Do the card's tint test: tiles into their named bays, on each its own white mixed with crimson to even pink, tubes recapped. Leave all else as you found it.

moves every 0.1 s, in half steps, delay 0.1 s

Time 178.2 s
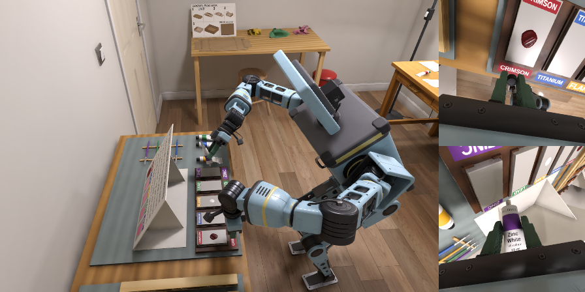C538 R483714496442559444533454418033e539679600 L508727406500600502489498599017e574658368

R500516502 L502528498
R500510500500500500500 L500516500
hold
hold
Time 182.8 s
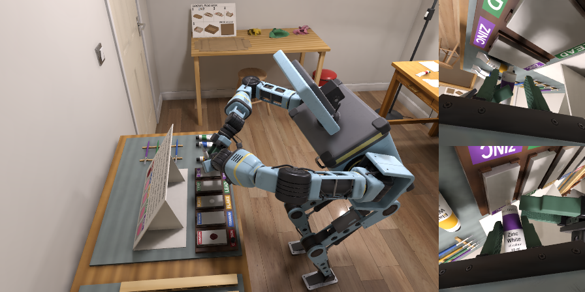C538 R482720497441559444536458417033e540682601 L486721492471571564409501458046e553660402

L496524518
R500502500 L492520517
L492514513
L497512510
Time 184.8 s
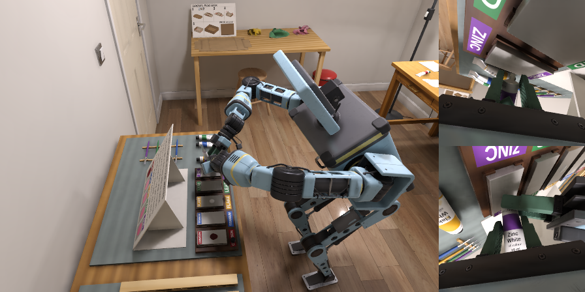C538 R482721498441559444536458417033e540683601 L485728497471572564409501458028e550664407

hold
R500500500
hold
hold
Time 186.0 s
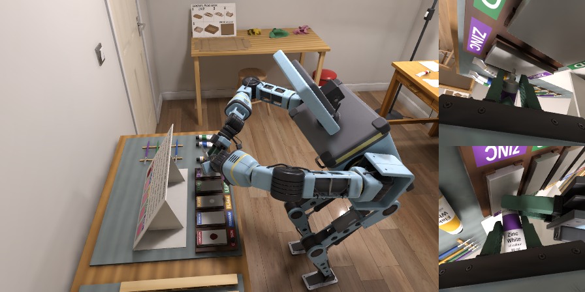C538 R482721498441559444536458417033e540683601 L485728497471572564409501458027e550664407

hold
hold
hold
hold
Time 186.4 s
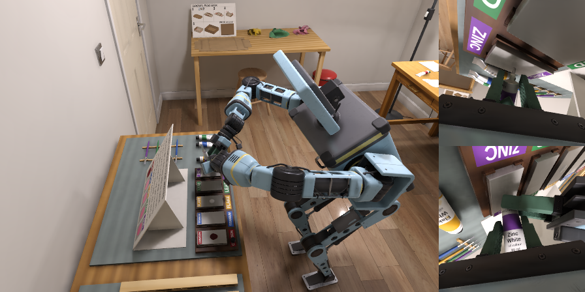C538 R482721498441559444536458417033e540683601 L485728497471572563409501458027e550664407

hold
hold
hold
hold
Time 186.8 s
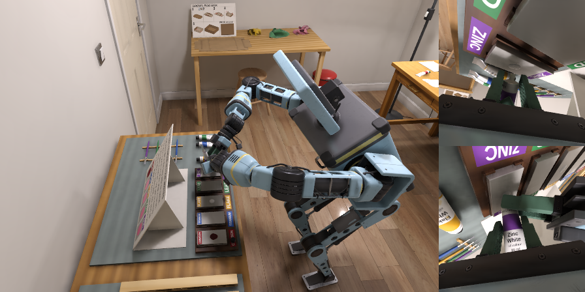C538 R482721498441559444536458417033e540683601 L485728497471572563409501458027e550664408

hold
hold
hold
hold
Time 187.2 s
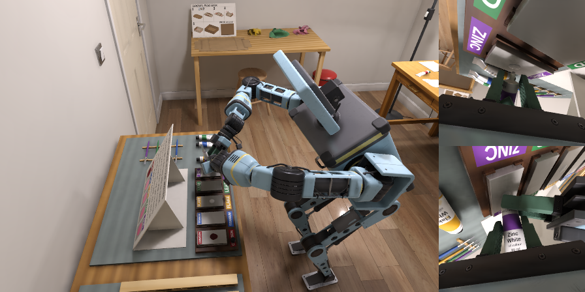C538 R482721498441559444536458417033e540683601 L485728497471572563409501458027e550664408

hold
hold
hold
hold
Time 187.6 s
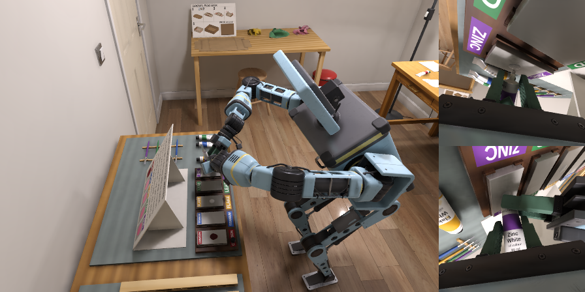C538 R482721498441559444536458417033e540683601 L485728497471572563409501458027e550664408

hold
hold
hold
L500500500500500500510
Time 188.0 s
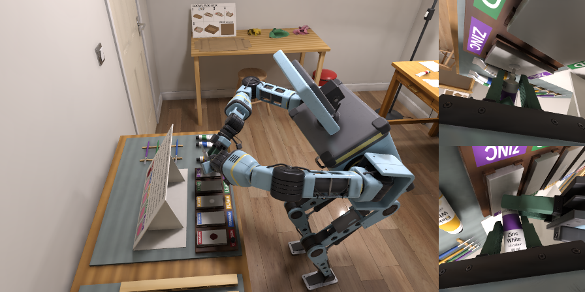C538 R482721498441559444536458417033e540683601 L485728497471572563409501458027e550664408

hold
hold
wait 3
R500500500 L502494496
R500504500 L508484487
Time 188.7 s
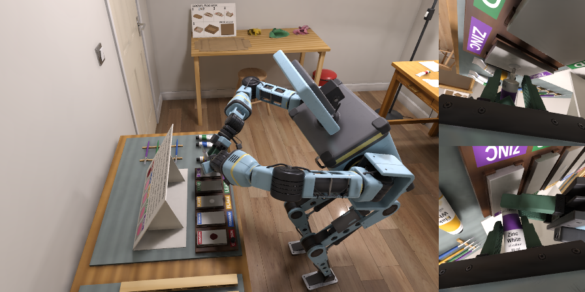C538 R482721498441559444536458417033e540683601 L485728497471572563409501458037e550664408

R500506500 L511474473498504502497
R500504500 L515470457494508503500
R500490500 L521474438485518508497
R500472500 L526488414472536519500
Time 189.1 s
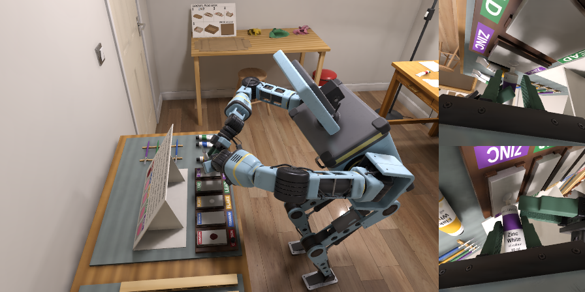C538 R482722498441559444536458417033e540683601 L487723491472573563408499460034e553660402

R501458494494502495500 L528500398463552524497
R500452486488508483500e493472489 L527508390459558525500
R497462473476516465500e486478480 L527508390459562525500
R496480463465522450500e481494474 L529508389459566522500
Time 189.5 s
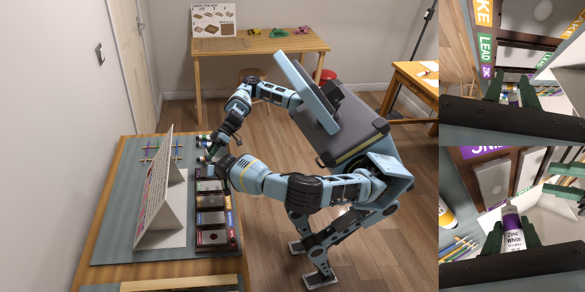C538 R482713496444560443528449419033e539679599 L494722467479585549403474503029e560657387

R497494455461526439500e477506469 L527508388460566518500
R497496453461528435500e478506467 L527508386462568514500
R497494453463528433500 L527506386462570512500
R497494453465528434500 L529506389465570508500
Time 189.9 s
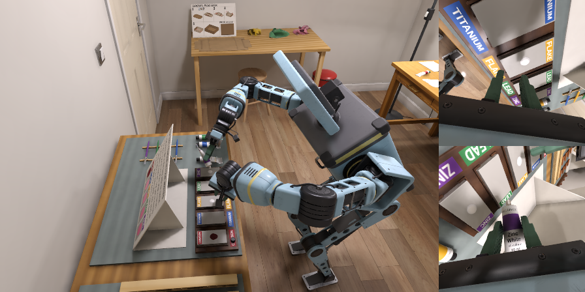C538 R481711487458564435490426434033e535679594 L499723445487593533419470551029e565657379

R497496453470530432500 L529508389467572504500
R497494453476530429500 L527506388470574501500
R499494454478530427500 L526508392472570497500
R499494456482530427500 L523510404474562495500e520498480
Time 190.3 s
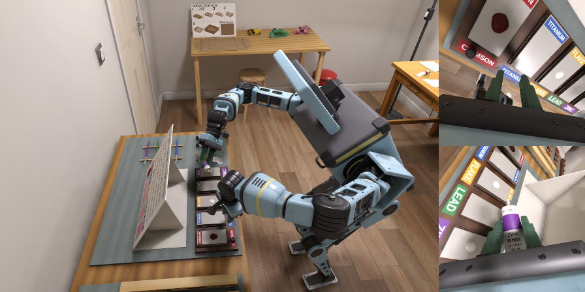C538 R481710477477565428439433459033e530682585 L505725421495599514459485590029e571658371

R497494457486530428500 L516516429480546496500
R497492455488528426500e480498443 L508520465490526499500
R499494460491526435500 L503518488496510500500
R499494470496520451500 L500508498
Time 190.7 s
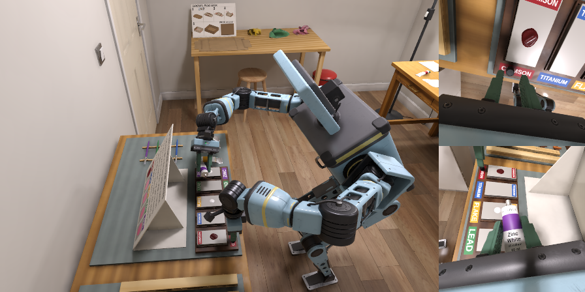C538 R480709467497564423405475483033e525683573 L508728406500600501492499600029e575659367

R500496482497512470500
R501498494498504486500
R500500500
hold
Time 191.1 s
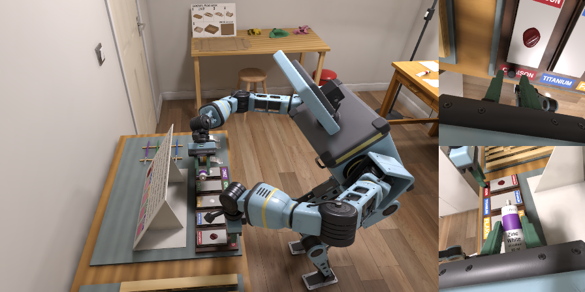C538 R480708462505561421400500493033e524684567 L509729405500600500493500600029e574659367

hold
L500508500
L500518500
L502524500
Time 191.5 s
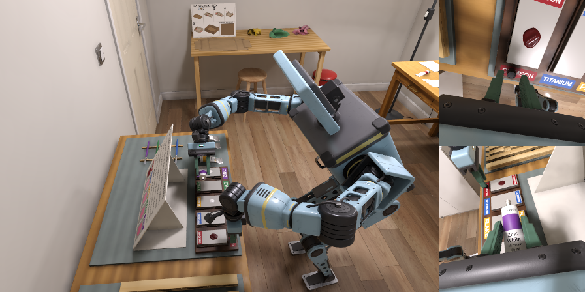C538 R480708462505561421400500493033e524684567 L509730405500600500493500600029e574660367

L502524500
R500498500 L500520500
L500514500
hold
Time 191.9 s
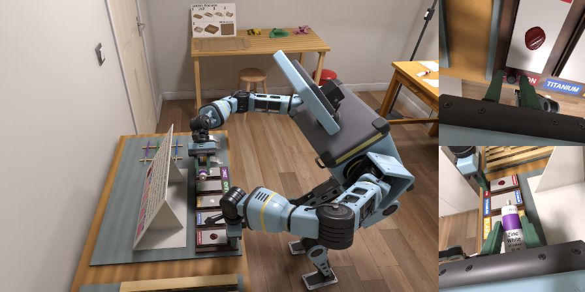C538 R480708462505561421400500493033e524684567 L509735405500600500493500600029e574662367

hold
L500500500500500500497
hold
L500500500500500500497
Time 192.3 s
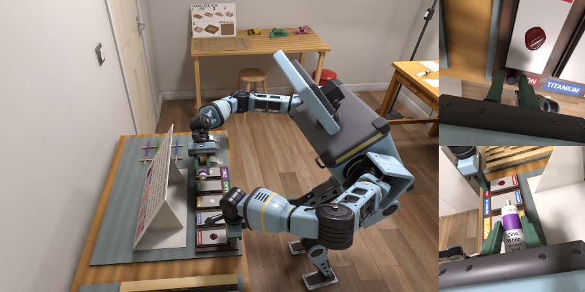C538 R480708462505561421400500493033e524684567 L509735405500600500493500600026e573662367

hold
L500500500500500500497
hold
L500500500500500500497
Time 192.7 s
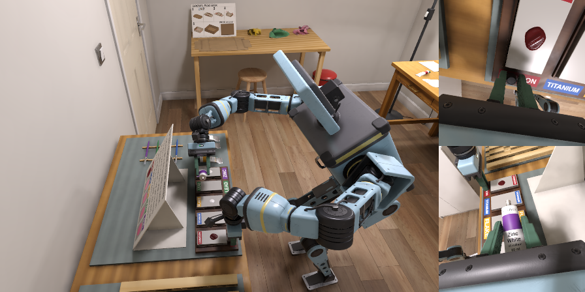C538 R480708462505561421400500493033e524684567 L509735405500600500493500600020e573662367

hold
L500500500500500500497
hold
L500500500500500500497
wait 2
L500484500
L500464500500498500500
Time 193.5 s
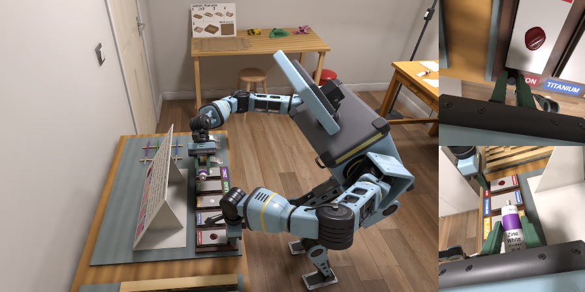C538 R480708462505561421400500493033e524684567 L509735405500600500493500600017e573662367

L495450506506488499500
R500500500 L490450515513474495500
L483462526523454493500e497490508
L480476534529440491500
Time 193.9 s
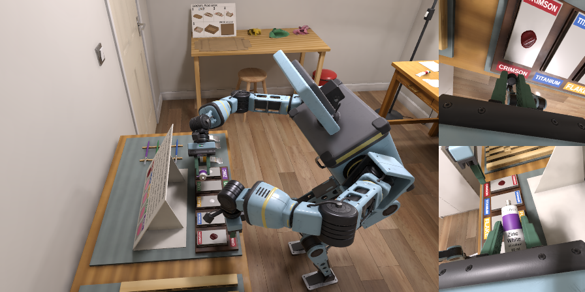C538 R480708462505561421400500493033e524684567 L507725408501600507479493598017e574659367

L476482537533432490500
L475484539536432488500
L476482537534434482500
L476482537535436476500
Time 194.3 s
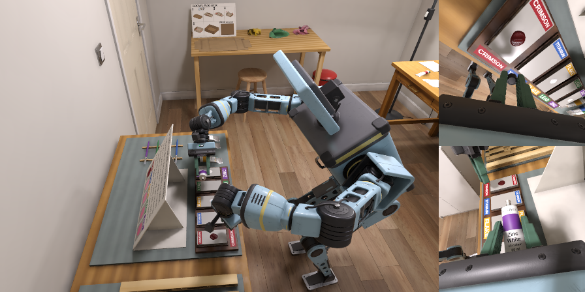C538 R480708462505561421400500493033e524684567 L502721416500594533434475571017e573661368

L475480539535438472500
L476480537536438470500
L476480537534440466500
L476480537535444462500e489512509
